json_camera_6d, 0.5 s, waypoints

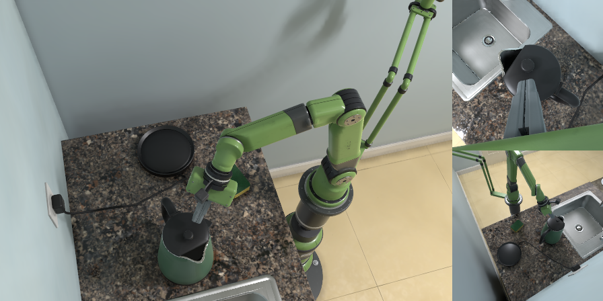R -75 177 1210, -37 81 45, -92 -37 -9, 0. Camera 1377, 7 -50 -86
{"arm": {"position": [-0.075, 0.177, 1.210], "rotation": [-0.093, 0.450, -0.888, -0.924, -0.372, -0.091], "gripper": 0.000}}

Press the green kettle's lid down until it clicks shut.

{"arm": {"position": [-0.069, 0.203, 1.227], "rotation": [-0.093, 0.448, -0.889, -0.924, -0.370, -0.090], "gripper": 0.000}}
